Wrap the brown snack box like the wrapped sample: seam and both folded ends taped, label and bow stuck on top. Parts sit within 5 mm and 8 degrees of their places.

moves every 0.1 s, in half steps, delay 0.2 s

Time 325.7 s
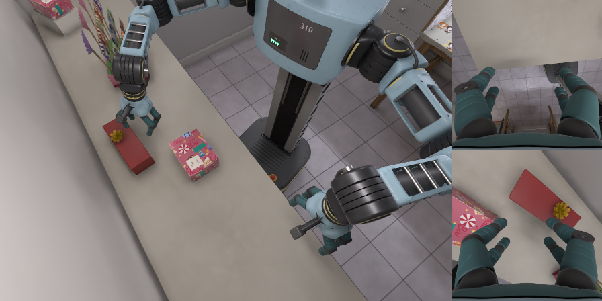C564 R430669360481597488408486536060t519462631i519538631m481538631r481462631e448626442 L551642278500600500456500590099t519558631i519442631m481442631r481558631e618614305

R384542499479562494500
R404540492484550497500
R435530493490532499500
hold
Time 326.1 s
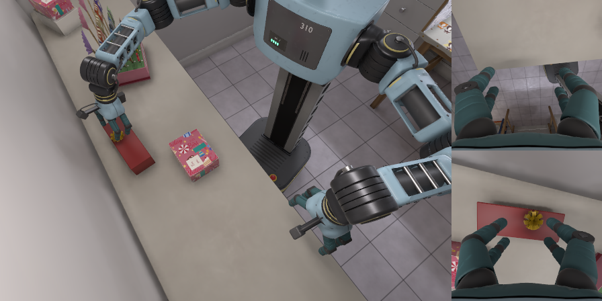C564 R408675361480597484431498572060t519462631i519538631m481538631r481462631e448628441 L551642278500600500456500590099t519558631i519442631m481442631r481558631e618614305

hold
hold
hold
hold
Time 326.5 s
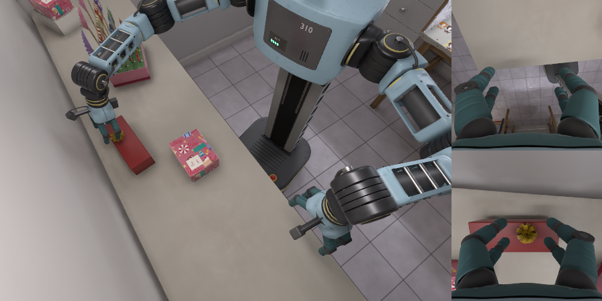C564 R402678360479596483439500579060t519462631i519538631m481538631r481462631e449629438 L551643278500600500456500590099t519558631i519442631m481442631r481558631e618614305

hold
hold
R504498499
hold
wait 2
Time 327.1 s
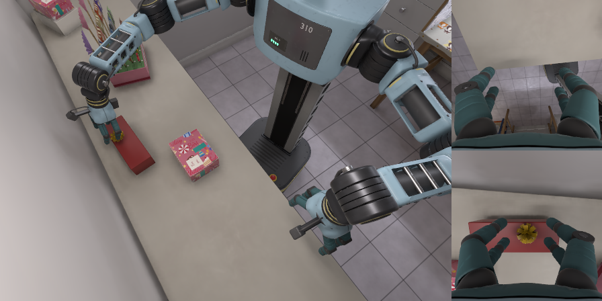C564 R402678360478596483438500579060t519462631i519538631m481538631r481462631e449629438 L551643278500600500456500590099t519558631i519442631m481442631r481558631e618614305

hold
R502528501
R500552500500502500500
R499560502
R499546502
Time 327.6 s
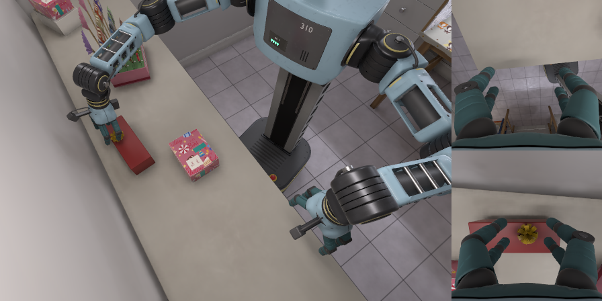C564 R402680360478596483439500579060t519462631i519538631m481538631r481462631e449629437 L551642278500600500456500590099t519558631i519442631m481442631r481558631e618614305

R501526502
hold
hold
Rt500506500i500494500m500494500r500506500
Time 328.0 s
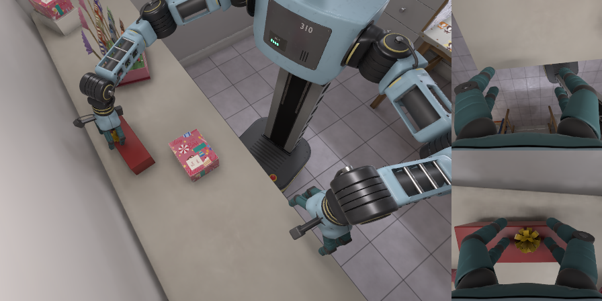C564 R402688359478596483439500579060t519462631i519538631m481538631r481462631e450632437 L551643278500600500456500590099t519558631i519442631m481442631r481558631e618614305

Rt500512500i500488500m500488500r500512500
Rt500512500i500488500m500488500r500512500
Rt500512500i500488500m500488500r500512500
Rt500501500i500499500m500498500r500501500
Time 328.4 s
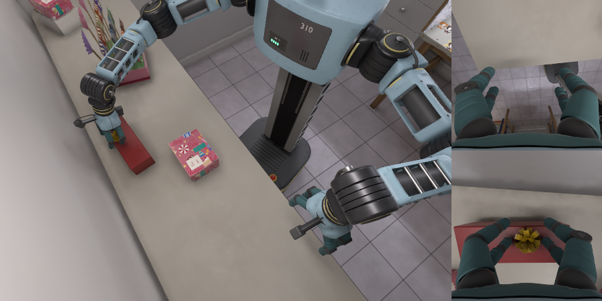C564 R402688359478596483439500579046t519470631i519532631m481532631r481468631e450633437 L551643278500600500456500590099t519558631i519442631m481442631r481558631e618614305

Rt500501499i500496499m500493499r500505499
Rt500503498i500493497m500488497r500510497
Rt500505498i500491497m500487496r500512497
Rr500511497
hold
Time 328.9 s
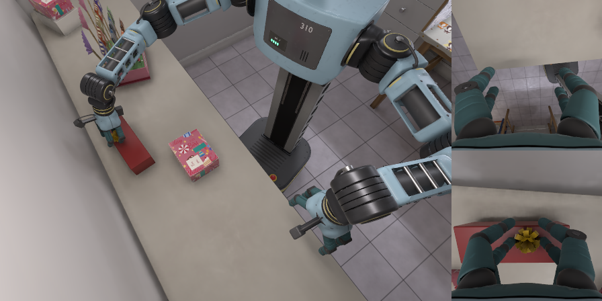C564 R402688360478596483439500579032t519476630i519524630m481529632r481473631e450633437 L551643278500600500456500590099t519558631i519442631m481442631r481558631e618614305

Rm500488497
hold
hold
hold
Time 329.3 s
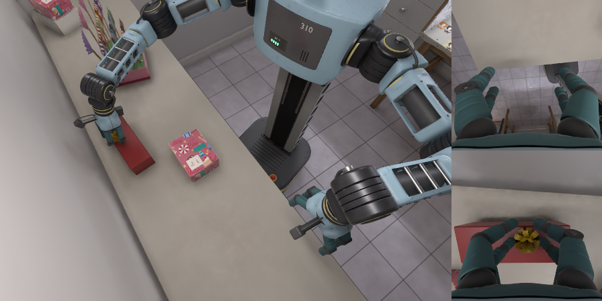C564 R402688359478596483439500579022t519480629i519517628m481528631r481473631e450633437 L551643278500600500456500590099t519558631i519442631m481442631r481558631e618614305

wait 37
R501490502
R501476502
R501448502
R501426502
R501436502
R501460502
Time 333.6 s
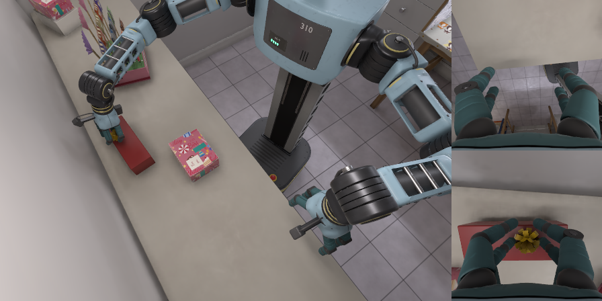C564 R402685359478596483439500579022t519480629i519517628m481528631r481473631e450631437 L551643278500600500456500590099t519558631i519442631m481442631r481558631e618614305

hold
hold
hold
hold
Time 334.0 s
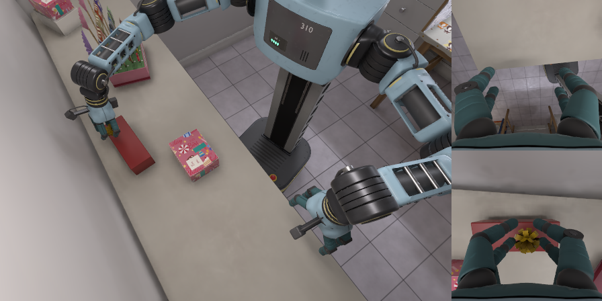C564 R402677359478596483439500579022t519480629i519517628m481528631r481473631e449628437 L551643278500600500456500590099t519558631i519442631m481442631r481558631e618614305

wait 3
R503498505
hold
hold
R501498502
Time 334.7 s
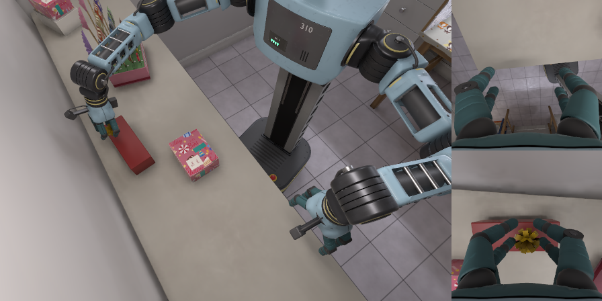C564 R402677360478596483439500579022t519480629i519517628m481528631r481473631e449628437 L551643278500600500456500590099t519558631i519442631m481442631r481558631e618614305

hold
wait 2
R512474508
R528448512
R551428511
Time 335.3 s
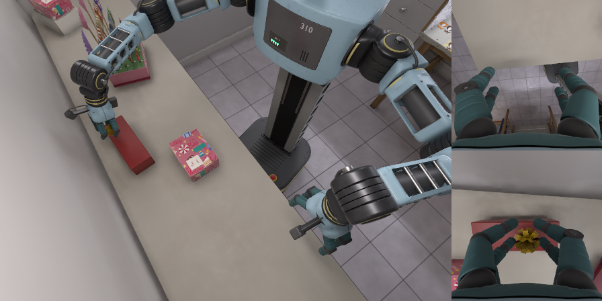C564 R402676360478596483439500579022t519480629i519517628m481528631r481473631e449628437 L551643278500600500456500590099t519558631i519442631m481442631r481558631e618614305

R575428501500502500500
R602442487
R623458474501504498500
R641480463501504498500
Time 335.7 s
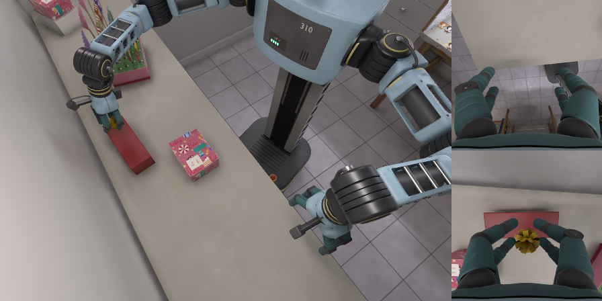C564 R410666360477596483440500580022t519480629i519517628m481528631r481473631e448626441 L551642278500600500456500590099t519558631i519442631m481442631r481558631e618614305

R649498457
R649518455501504498500
R644534457
R631546466501504498500e519534451
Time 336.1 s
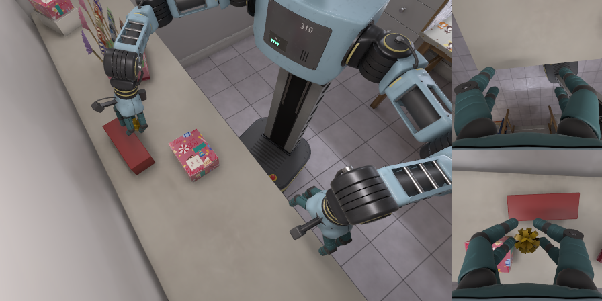C564 R432663354477596483441500581022t519480629i519517628m481528631r481473631e448626439 L551643278500600500456500590099t519558631i519442631m481442631r481558631e618614305

R613556477e520540460
R593562490e516538474
R573562499500502500500e513532485
R546546505e508524494
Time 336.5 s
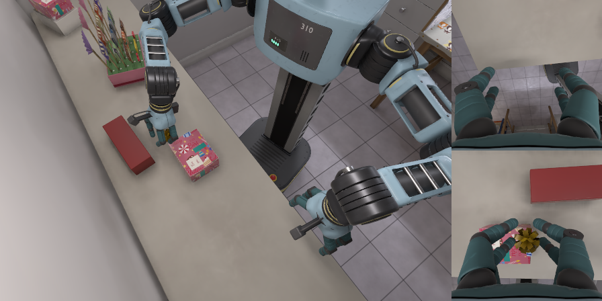C564 R453670348477596484443500582022t519480629i519517628m481528631r481473631e451630432 L551643277500600500456500590099t519558631i519442631m481442631r481558631e618614305

hold
hold
hold
R501500502
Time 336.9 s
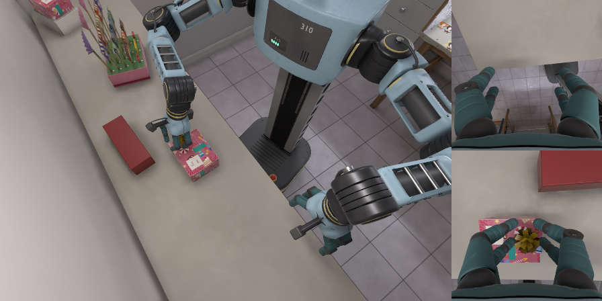C564 R460677348476596484443500582022t519480629i519517628m481528631r481473631e453635430 L551643278500600500456500590099t519558631i519442631m481442631r481558631e618614305

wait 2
R500524500499500498500
R498546499
R498554499
R500544500
